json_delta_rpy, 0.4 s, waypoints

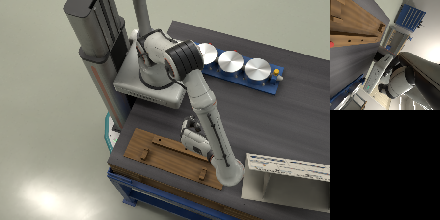R 292 -160 356, -23 94 -26, -94 -28 -19, 17, tips 21 40 177, 22 94 178, 9 62 106, -14 57 94, -31 56 85. Base. Camera 505 -752 1748, -23 38 -90, 93 36 -9

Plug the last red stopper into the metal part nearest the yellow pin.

{"arm": {"position": {"x": 86.7, "y": -85.2, "z": -107.7}, "rotation": {"roll": -21.3, "pitch": 4.9, "yaw": -19.0}, "thumb": {"thumb_x": 0.1, "thumb_y": 0.0, "thumb_z": 0.0}, "index": {"index_x": -0.2, "index_y": -0.2, "index_z": 0.0}, "middle": {"middle_x": -0.1, "middle_y": 0.2, "middle_z": 0.3}, "ring": {"ring_x": 0.0, "ring_y": 0.0, "ring_z": 0.1}, "little": {"little_x": 0.2, "little_y": 0.1, "little_z": 0.0}}, "base": {"forward": 0.2, "left": -0.1, "turn_left": 0.0}}
